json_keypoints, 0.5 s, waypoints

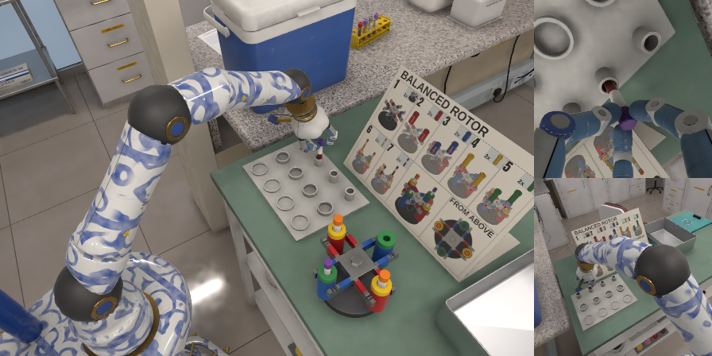R 684 -95 975, 37 -5 -93, 92 -14 38, 12, tips 0 -11 146, 13 8 146, -13 8 146. Camera 8 -484 1741, 50 43 -76, 59 -81 -7
{"arm": {"points": [639.1, -88.6, 1086.6, 669.3, -92.5, 969.5, 698.2, -96.9, 981.3], "thumb": [0.0, -10.6, 146.0], "index": [13.3, 7.6, 145.8], "middle": [-13.3, 7.6, 146.0]}}

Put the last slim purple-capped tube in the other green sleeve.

{"arm": {"points": [639.1, -88.6, 1116.6, 674.6, -93.3, 1001.7, 692.9, -96.1, 1009.2], "thumb": [0.0, -3.5, 142.4], "index": [2.1, 2.1, 140.6], "middle": [-2.0, 1.1, 140.7]}}
